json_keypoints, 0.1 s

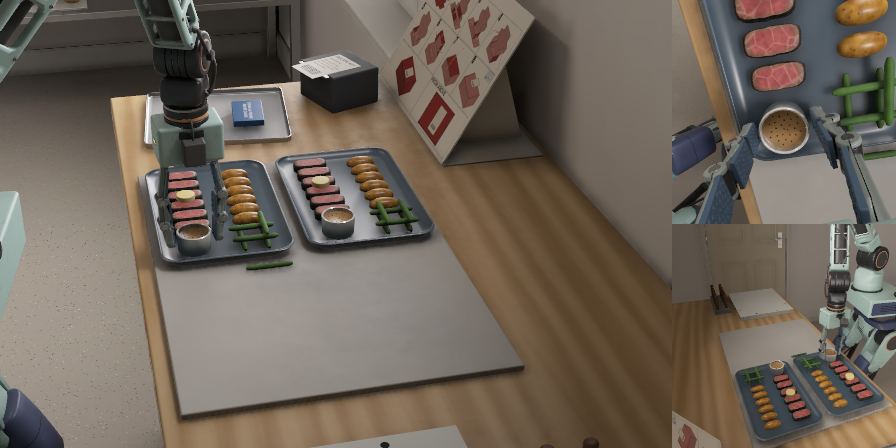R 319 288 53, -1 0 -100, 97 24 0, 61. Base. Camera 410 -1186 894, 7 87 -50, 100 -8 0
{"arm": {"points": [320.1, 287.6, 172.5, 280.4, 278.2, 52.7, 358.6, 297.6, 52.3]}, "base": [0.0, 0.0, 0.000]}

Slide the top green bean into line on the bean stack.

{"arm": {"points": [320.1, 287.6, 178.1, 277.9, 277.6, 58.3, 361.0, 298.2, 57.9]}, "base": [-0.2, 0.0, 0.000]}
